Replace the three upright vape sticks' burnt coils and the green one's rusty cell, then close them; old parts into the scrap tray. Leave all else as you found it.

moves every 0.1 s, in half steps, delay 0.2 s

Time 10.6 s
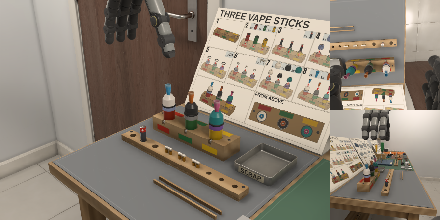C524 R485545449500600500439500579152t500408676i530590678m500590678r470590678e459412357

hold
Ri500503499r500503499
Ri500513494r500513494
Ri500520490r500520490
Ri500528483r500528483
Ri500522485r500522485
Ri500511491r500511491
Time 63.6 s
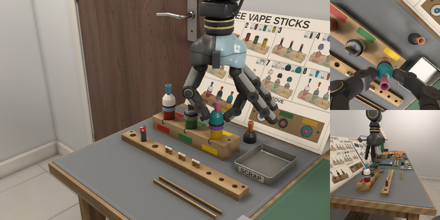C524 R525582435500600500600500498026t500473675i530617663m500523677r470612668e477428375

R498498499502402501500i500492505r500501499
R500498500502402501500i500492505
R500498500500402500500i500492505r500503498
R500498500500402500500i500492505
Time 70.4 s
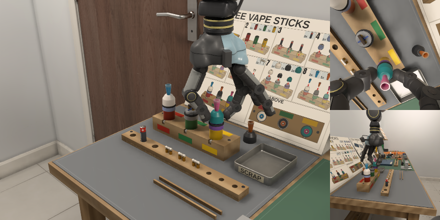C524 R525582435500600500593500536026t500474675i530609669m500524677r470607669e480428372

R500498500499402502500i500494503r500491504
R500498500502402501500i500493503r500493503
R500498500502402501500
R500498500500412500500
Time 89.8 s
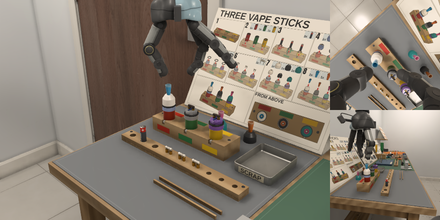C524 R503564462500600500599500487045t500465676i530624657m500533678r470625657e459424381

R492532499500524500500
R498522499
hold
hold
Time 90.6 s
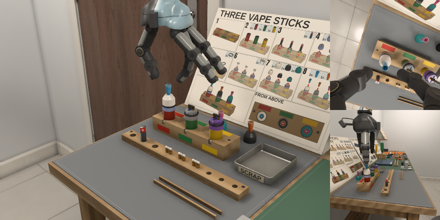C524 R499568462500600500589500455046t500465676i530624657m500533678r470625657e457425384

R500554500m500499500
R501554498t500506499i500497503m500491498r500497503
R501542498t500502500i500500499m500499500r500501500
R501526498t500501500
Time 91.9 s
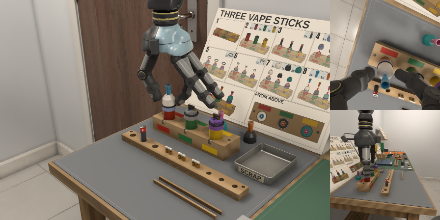C524 R499582462500600500589500455033t500470676i530622659m500527678r470622659e460431391

R500500500500490500500t500504500m500501500
R500500500500482500500t500502499i500501499m500494498r500502498
R500500500500474500500t500507498i500498502m500485495r500499501
R501500498500464500500t500513495i500494505m500476491r500495504
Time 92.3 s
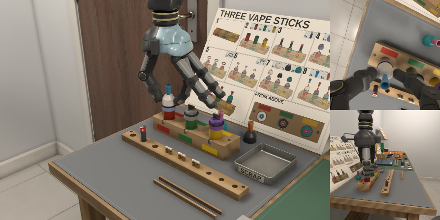C524 R499582462500600500592500460029t500474676i530623659m500526678r470622659e461431391

R501500498500454500500t500513495i500491507r500492506
R500500500500446500500t500515495i500491507m500477491r500491507
R499498502500436500500i500494504r500492506
R499498502500426500500i500497502r500492505
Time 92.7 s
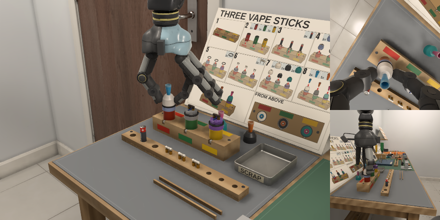C524 R499583461500600500599500488025t500474675i530613666m500523677r470615665e465431389

R499498502500414500500r500496503
R499498502500404500500r500497502
R497500501499402502500t500513496r500496502e550508476
R497498503499402502500r500499500
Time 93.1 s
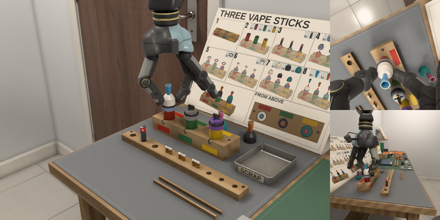C524 R499583462501600500589500546025t500475675i530606672m500523677r470608670e472432385

R495498502500402500500i500502499r500499501
R494500500502402501500r500496502
R494500500499402502500r500496502
R494498500499402502500r500502499
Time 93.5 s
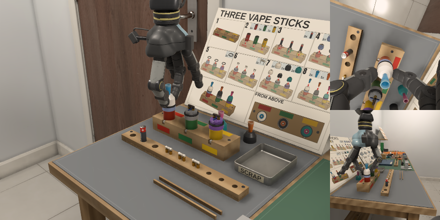C524 R499582462501600500534500594025t500475675i530606671m500523678r470607671e481434380

R494500498500402500500
R494500498500402500500
R494498498499404502500e548522476
R495500496497406501500
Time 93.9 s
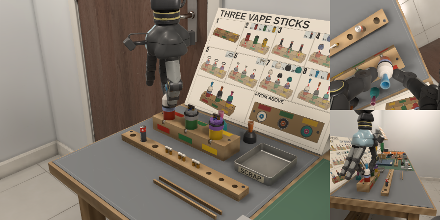C524 R500582462501600501461500592025t500475675i530608671m500523678r470604673e490437376

R493500495500406500500
R493500495500406500500
R496498494500406500500e545526477
R498500495500406500500
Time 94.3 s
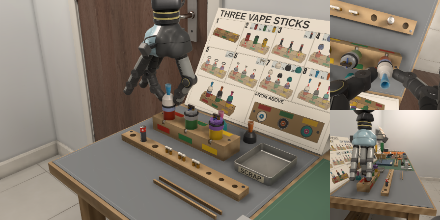C524 R499582463500600501410500543025t500474676i530608671m500522678r470606672e499442371

R498500493498412499500
R498500493498426499500
R498500493500444500500
R500500494499470502500
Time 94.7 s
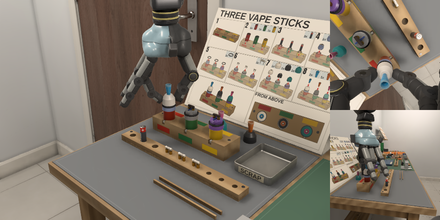C524 R499582463500600500403501476025t500474676i530608671m500522677r470606672e507448367

hold
hold
R501498498500500500500
hold
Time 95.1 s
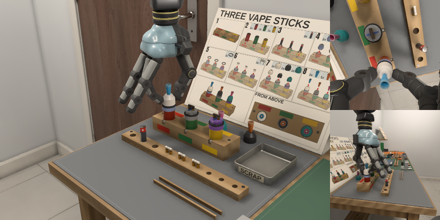C524 R499582463500600500410500457025t500474676i530608671m500522677r470606672e509449366

R501500498
hold
hold
R501498496500506500500t500508497m500488496r500501499
R503498493500512500500t500501500m500499500r500501500
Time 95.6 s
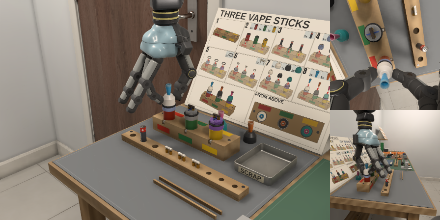C524 R499582463500600500410500457025t500474676i530608671m500522677r470606672e509449366

R503500493498530499500t500499500m500501500
R502500494498550499500r500501499
R499500497500570500500t500499500
R498500499500584500500m500500499r500498501
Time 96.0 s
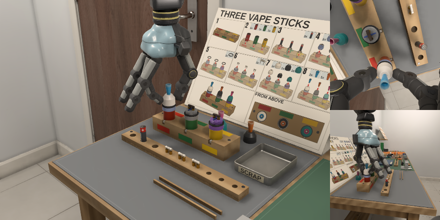C524 R499582462500600500404500473029t500473676i530608671m500524678r470606672e507447368

R500500500500592500500t500496500m500504500r500498502
R502498501500592500500t500493500i500508494m500508500r500510494
R500498500499592502500r500514490e466480517
R498498499499594502500t500497500i500509493m500504500r500515488
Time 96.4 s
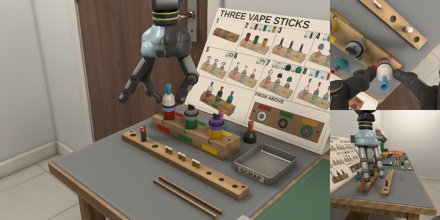C524 R499583462500600500407500536033t500470676i530608670m500526678r470605672e498441372

R500500500500596500500i500510492m500501500r500511491
R500500500500596500500i500509492r500507494
R500500500500596500500r500505496
R501500498500596500500
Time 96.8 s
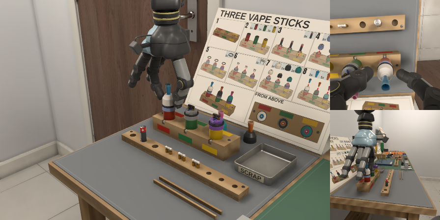C524 R499582462500600500454500589043t500466676i530620661m500532678r470621660e489436376

R498498499500594500500i500502498e463488518
R500500500500594500500
R503500499500596500500
R500498500500598500500
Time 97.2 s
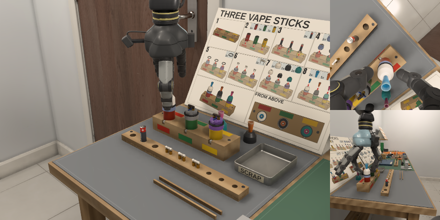C524 R499582462500600500526500597043t500466676i530624657m500532678r470625657e480434381

R498498499500600500500
R500500500500600500500
R500500500500600500500
R500500500500600500500
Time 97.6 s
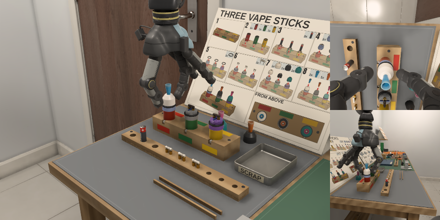C524 R499582462500600500585500552043t500466676i530624657m500532678r470625657e470432386

R501500498500596500500t500503500m500498500e463498518
R501500498500582500500t500505500m500494500
R501500498500562500500t500505500m500491500
R500500500498540499500t500505500m500495500
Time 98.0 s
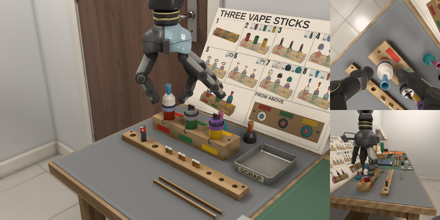C524 R499582462500600500598500480041t500467676i530624657m500531678r470625657e462431390

R500500500498518499500t500505500m500495500
R500500500501498498500t500505500
R500498500501478498500t500503499i500499501m500495499r500499501
R500500500500454500500t500505498i500496504m500491497r500495505
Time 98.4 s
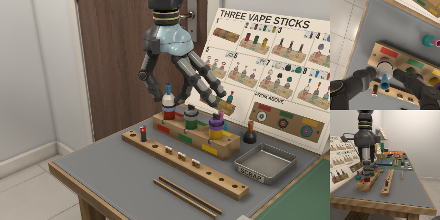C524 R499582462500600500590500456029t500472676i530624657m500524678r470625657e460431391

R500500500500432500500t500508497i500493506m500486495r500493506
R500498500500414500500i500492506r500492507
R500498500500402500500t500508498i500492506m500486496r500491507
R500498500500398500500i500492506r500493505
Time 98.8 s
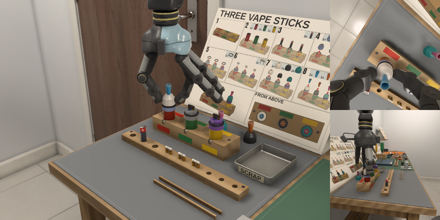C524 R499582462500600500600500495027t500474676i530620661m500523678r470618663e465431388

R498498499500400500500i500492505r500494504e550506476
R497498501499400502500i500492505r500495503
R499498502499400502500i500492505r500495503
R498500499500402500500i500492505r500494503
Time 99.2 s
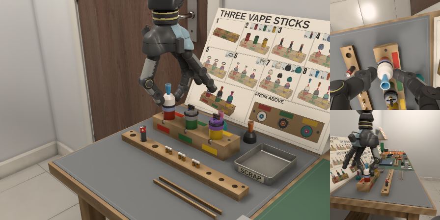C524 R499582462501600500575500566026t500474676i530609668m500524678r470609669e475432383

R498500499500404500500i500492505m500486495r500494503
R498498499500404500500i500491504r500495503
R498498499500404500500t500508497r500494503
R498500499500404500500
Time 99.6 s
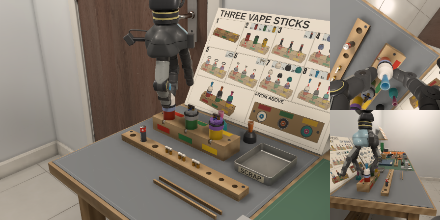C524 R499582462500600500509500600026t500474676i530600674m500523678r470602673e484435379

R498500499499404502500
R498498499499404502500i500499501r500497501
R498498499500404500500e545524477
R498498499500406500500
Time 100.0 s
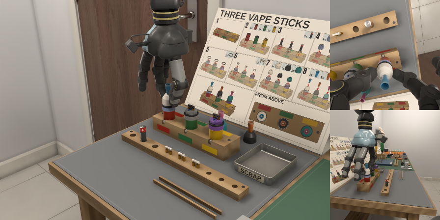C524 R499582462500600500440500580026t500474676i530595676m500523678r470597675e493439374

R499498497500408500500
R499498497500408500500
R498498499500408500500
R500498500500416500500
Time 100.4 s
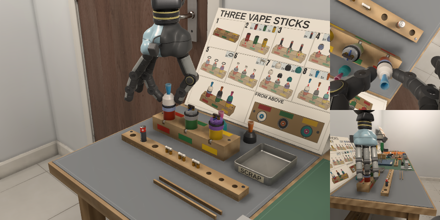C524 R499582462500600500402500520026t500473676i530594677m500523678r470595676e502444370

R501498498501432498500e532524484
R500498500501452498500
R500498500500478500500
hold
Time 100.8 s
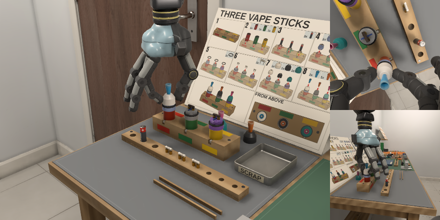C524 R499582462500600500407500463026t500473676i530594677m500523678r470595676e509449367

hold
R501498498500504500500t500507498m500489496r500499500
R501498498500512500500t500503499m500496499
R501498498500530500500t500499500m500501500r500501500
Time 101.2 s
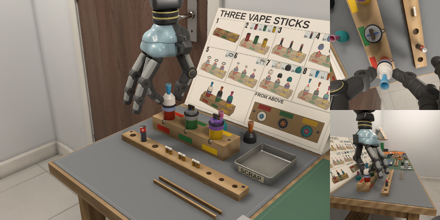C524 R499582462500600500409500458026t500473676i530594677m500523678r470595676e509449366

R501498498500548500500r500501500
R498500499500568500500t500499500
R498500499500584500500t500499500m500500499
R499500497500592500500t500497500m500502500
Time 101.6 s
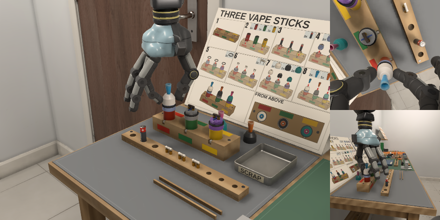C524 R499582462500600500401500485029t500472676i530594677m500525678r470596676e505446368

R501498498500592500500t500493500i500509496m500507500r500508496
R501498498500592500500i500517491r500517491
R500498500500594500500t500497500i500517490r500522486e466480517
R500500500499596502500i500516489
